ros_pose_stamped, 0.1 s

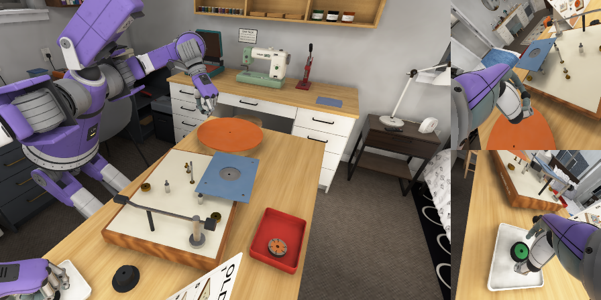R 335 -520 892, 0 0 -100, 70 71 0, 43, tips 15 7 124, 15 86 126, 6 44 74, -10 40 66. L 486 79 1052, 1 0 -100, -82 58 -1, 4, tips 19 -33 106, 18 -59 108, 6 -45 63, -10 -43 56. Base. Camera 741 -649 1423, -19 80 -56, 97 25 3
right_pose: {position: {x: 0.3347, y: -0.5201, z: 0.8922}, orientation: {x: -0.381, y: -0.925, z: -0.002, w: 0.001}}
right_gripper: {position: 0.0429}
right_thumb: {thumb_x: 0.0150, thumb_y: 0.0072, thumb_z: 0.1241}
right_index: {index_x: 0.0149, index_y: 0.0864, index_z: 0.1256}
right_middle: {middle_x: 0.0064, middle_y: 0.0438, middle_z: 0.0740}
right_ring: {ring_x: -0.0099, ring_y: 0.0404, ring_z: 0.0659}
left_pose: {position: {x: 0.4859, y: 0.0792, z: 1.0521}, orientation: {x: -0.459, y: 0.888, z: -0.002, w: 0.002}}
left_gripper: {position: 0.0037}
left_thumb: {thumb_x: 0.0186, thumb_y: -0.0332, thumb_z: 0.1060}
left_index: {index_x: 0.0182, index_y: -0.0590, index_z: 0.1083}
left_middle: {middle_x: 0.0063, middle_y: -0.0449, middle_z: 0.0629}
left_ring: {ring_x: -0.0100, ring_y: -0.0434, ring_z: 0.0560}
base: {forward: 0.0000, left: 0.0000, turn_left: 0.000}

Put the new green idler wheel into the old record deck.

right_pose: {position: {x: 0.3346, y: -0.5200, z: 0.8819}, orientation: {x: -0.381, y: -0.925, z: -0.002, w: 0.001}}
right_thumb: {thumb_x: 0.0150, thumb_y: 0.0074, thumb_z: 0.1248}
right_index: {index_x: 0.0150, index_y: 0.0862, index_z: 0.1256}
right_middle: {middle_x: 0.0064, middle_y: 0.0437, middle_z: 0.0732}
right_ring: {ring_x: -0.0099, ring_y: 0.0407, ring_z: 0.0657}
left_gripper: {position: 0.0000}
left_thumb: {thumb_x: 0.0194, thumb_y: -0.0492, thumb_z: 0.0961}
left_index: {index_x: 0.0221, index_y: -0.0412, index_z: 0.0970}
left_middle: {middle_x: 0.0063, middle_y: -0.0444, middle_z: 0.0629}
left_ring: {ring_x: -0.0100, ring_y: -0.0435, ring_z: 0.0560}
base: {forward: -0.0001, left: 0.0000, turn_left: 0.000}
